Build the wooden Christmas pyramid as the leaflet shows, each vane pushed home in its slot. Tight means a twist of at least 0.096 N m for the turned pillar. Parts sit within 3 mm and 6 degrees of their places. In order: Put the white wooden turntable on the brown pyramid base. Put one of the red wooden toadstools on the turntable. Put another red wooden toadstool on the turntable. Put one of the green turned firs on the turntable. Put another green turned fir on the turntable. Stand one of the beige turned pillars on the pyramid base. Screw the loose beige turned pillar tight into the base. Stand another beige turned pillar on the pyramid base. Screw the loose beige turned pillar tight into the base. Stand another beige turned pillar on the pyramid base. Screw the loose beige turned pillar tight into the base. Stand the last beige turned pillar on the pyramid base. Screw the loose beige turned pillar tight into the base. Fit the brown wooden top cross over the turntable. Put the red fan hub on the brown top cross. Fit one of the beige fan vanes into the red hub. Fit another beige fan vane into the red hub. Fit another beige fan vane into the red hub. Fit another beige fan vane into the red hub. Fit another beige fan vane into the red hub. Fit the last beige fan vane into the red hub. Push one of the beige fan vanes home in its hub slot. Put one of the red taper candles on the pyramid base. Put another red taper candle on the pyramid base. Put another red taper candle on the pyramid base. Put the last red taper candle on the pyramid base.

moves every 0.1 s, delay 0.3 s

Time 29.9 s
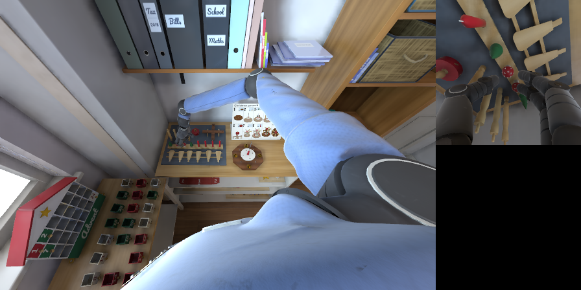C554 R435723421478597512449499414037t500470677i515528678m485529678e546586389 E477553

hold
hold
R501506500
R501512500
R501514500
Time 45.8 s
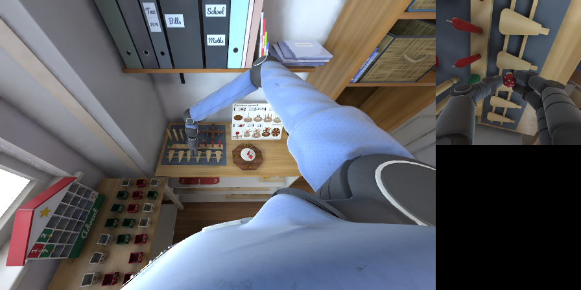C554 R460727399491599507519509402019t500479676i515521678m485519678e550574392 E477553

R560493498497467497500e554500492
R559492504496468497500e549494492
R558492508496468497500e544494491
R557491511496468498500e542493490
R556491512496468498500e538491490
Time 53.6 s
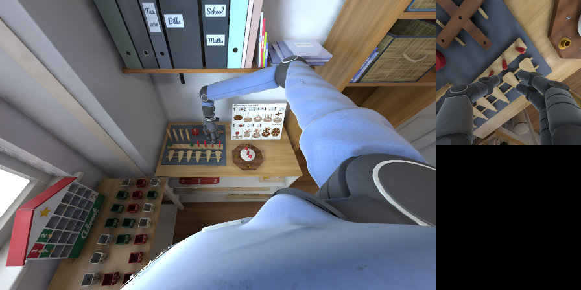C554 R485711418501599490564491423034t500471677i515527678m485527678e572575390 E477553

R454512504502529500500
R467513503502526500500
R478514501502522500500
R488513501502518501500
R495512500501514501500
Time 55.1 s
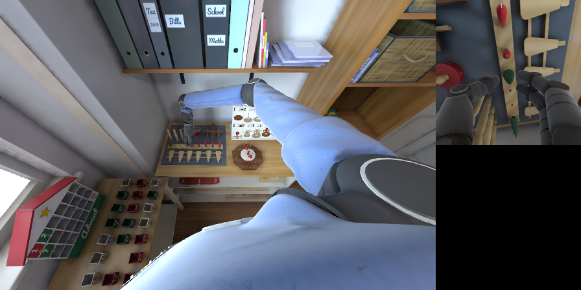C554 R449725422495600495482494402034t500471677i515527678m485527678e543595386 E477553

Rt500504500i500496500m500496500
R500499499t500505500i500495500m500495500
Rt500505500m500495500
Rt500505500i500495500m500495500
Rt500505500i500495500m500495500
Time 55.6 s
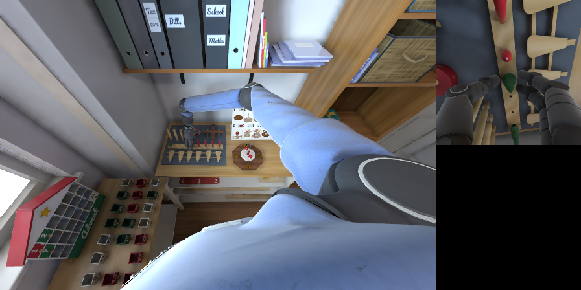C554 R449732422495600495482494402033t500472677i515527678m485527678e541598385 E477553

Rt500505500i500495500m500495500
Rt500505500i500495500m500495500
Rt500500499i500495500m500495500
Rt500501500i500499500m500499500
R500499498500501500500t500505498i500498499m500498499
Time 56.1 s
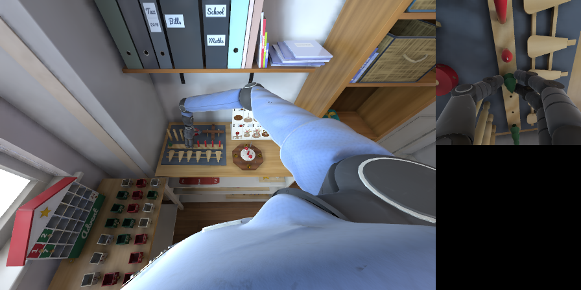C554 R449732422495600495482494402017t500480677i515519678m485519678e541598385 E477553

Rt500507498m500498499
Ri500498499
R499498499t500506498i500497499m500496499
R499493499
R500486498
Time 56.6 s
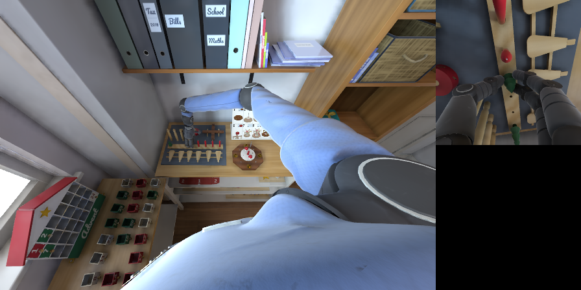C554 R449732422495600495481494402014t500481677i515517678m485517678e541598385 E477553

R503477497499498502500i500497499
R509469496498496503500t500505498i500496498m500496498
R522462491497495502500
R536458485498495501500t500506498i500494498m500495498
R547461480498495501500
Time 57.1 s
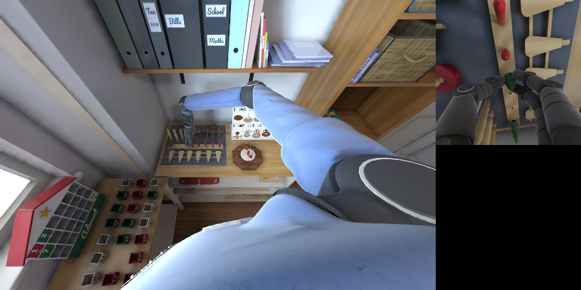C554 R450727422494600494482494402011t500483676i515517678m485516678e544596386 E477553

R554465478499495500500e559478501
R558471476499496499500
R559474476500496498500
R560476477500496498500
R560478477500495498500
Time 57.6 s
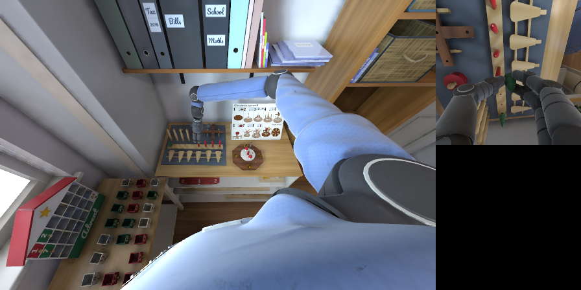C554 R468708414492599492491491401010t500483676i515516677m485515677e571585388 E477553

R562479478500495498500
R562478479500495498500e555481482
R563478481501494498500e557480478
R563479482501494499500e556483474
R564480483500493499500e557483470
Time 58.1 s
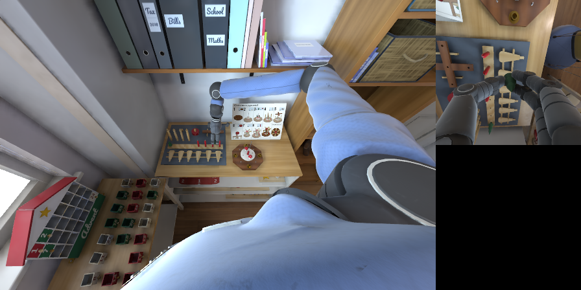C554 R500696403495600493499493400010t500483676i515516677m485515677e602576382 E477553

R565481486500492499500
R566485489500492500500
R566491493500492500500
R564501499500491500500
R560512505500491500500
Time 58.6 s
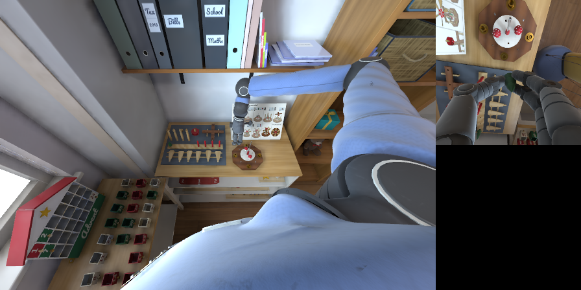C554 R533686394497600495511496401010t500483676i515516677m485515677e632566368 E477553

R552528512499491499500e520501480
R541541518498492499500e505507494
R526549520498493499500e493512506
R514551516499495500500
R501545510500496500500
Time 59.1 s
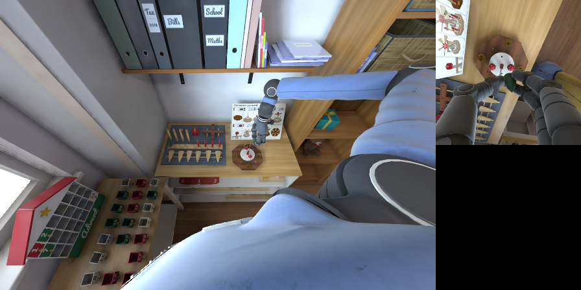C554 R565690396497600495526496404010t500483676i515516677m485515677e653563350 E477553

R493538503500497500500
R486527498501497500500
R485518496502498501500
R487510495
R491506495
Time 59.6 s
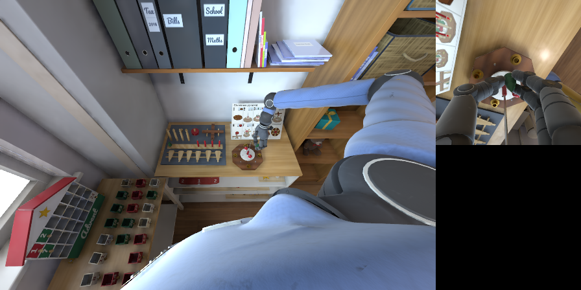C554 R572714403498600491536492407010t500483676i515516677m485515677e646571355 E477553

R494501497
hold
R499498499
hold
hold
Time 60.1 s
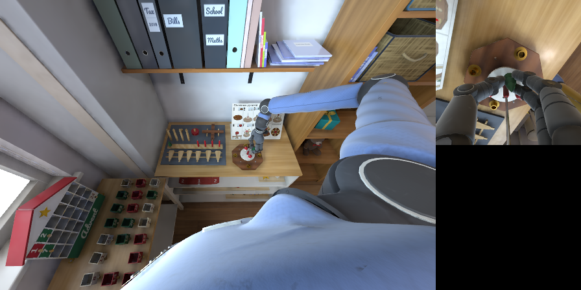C554 R567721402497600492537494407010t500483676i515516677m485515677e643575357 E477553

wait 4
R500499499
R502501500501500500500
R502501500
R501501499
R500500499
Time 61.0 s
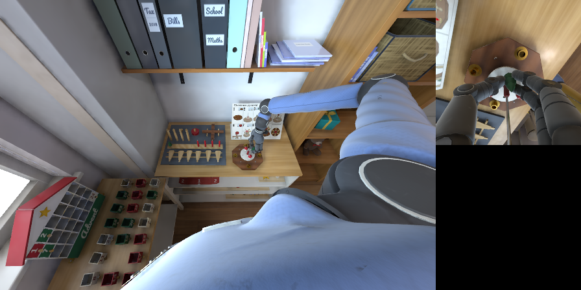C554 R567721402497600492537494407010t500483676i515516677m485515677e643575357 E477553

R500500499
R500501499
R499501498
R499501498
R499501499
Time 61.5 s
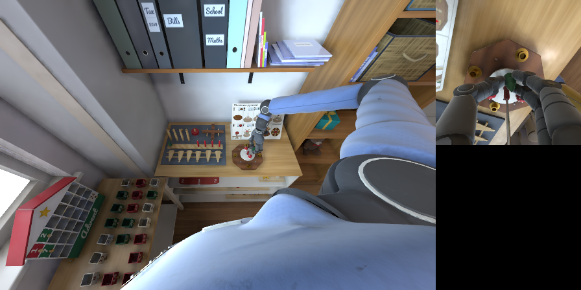C554 R567722402497600493537495407010t500483676i515516677m485515677e643575357 E477553

R500502499
R500502499
hold
hold
R500499498
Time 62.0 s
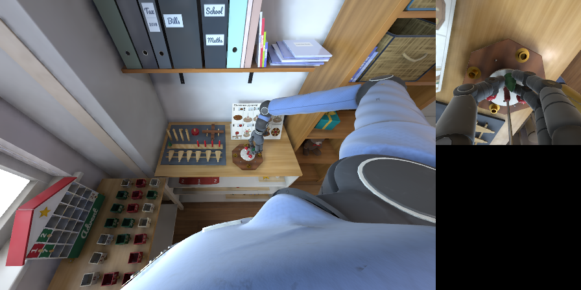C554 R567724402497600493537495407010t500483676i515516677m485515677e643576357 E477553

hold
hold
hold
hold
R499498499
R499498500
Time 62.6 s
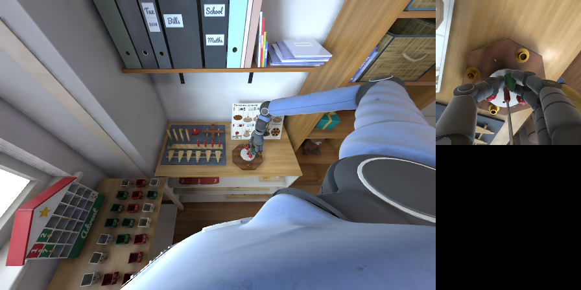C554 R568724402497600493537495407010t500483676i515515677m485515677e643576357 E477553

hold
hold
hold
R499499499
R499500499t500504499i500497499m500496499
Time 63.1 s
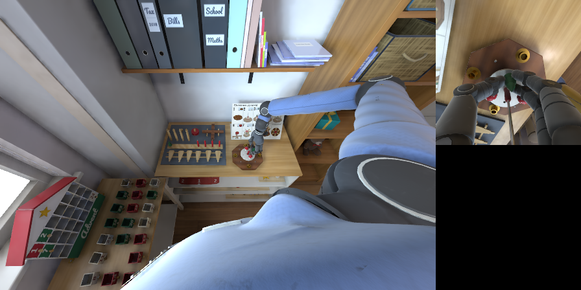C554 R567724402497600493537495407010t500483676i515515677m485515677e643576358 E477553

Rt500501500i500499500m500499500
Rt500499500i500501500m500501500
Rt500498500i500502500m500502500
Rt500497500i500503500m500503500
Rt500496500i500505500m500505500
Rt500492500i500509500m500510500
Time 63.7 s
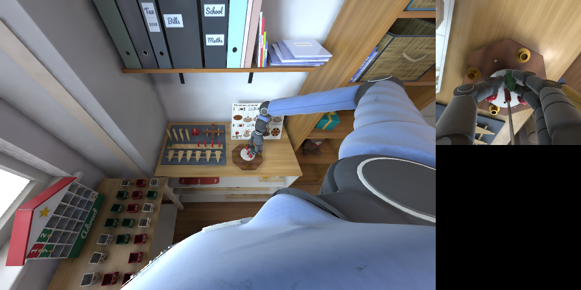C554 R567725402497600493537495407012t500482677i515516678m485516678e642577358 E477553

Rm500508500
hold
Rt500498500
R500497499t500498500i500502500m500501500
R501490500m500501500
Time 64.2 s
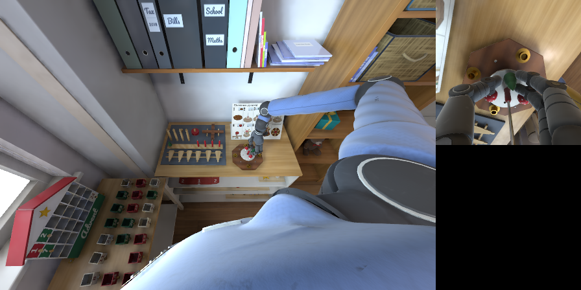C554 R567725402497600493537495407028t500474677i515524678m485525678e642576358 E477553

R502482501
R501476500e503490499
R497475498499501499500e501489501
R485474492499506498500
R471475484498510497500
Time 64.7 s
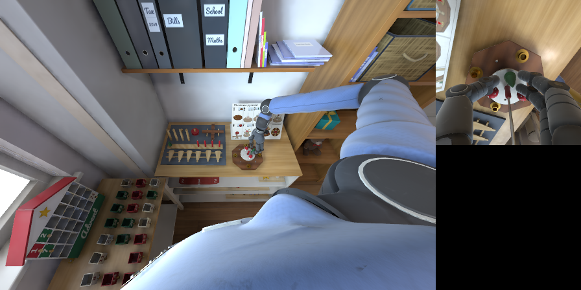C554 R568720403497600493537495407034t500471677i515528678m485527678e644575357 E477553

R457476478498515497500
R447480474499518498500
R442484472499519498500e474505520
R441487472499520499500
R440488474499521499500
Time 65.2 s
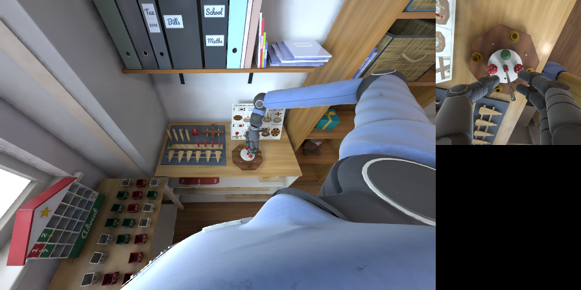C554 R554708396499600492520492402034t500471677i515528678m485527678e641572360 E477553

R439490475499521499500
R438490478499522499500e459510523
R437491482500523499500
R436492486500524499500
R435493491500524499500
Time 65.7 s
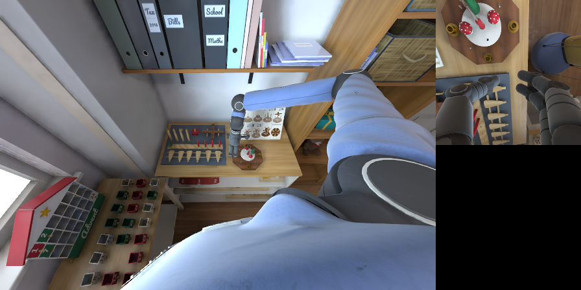C554 R523703383498600491483491402034t500471677i515528678m485527678e625577371 E477553

R435493499500524499500e443498523
R435494506501524499500e439491523
R436495514502523499500e440496518
R438497519502522499500
R440499525502519500500
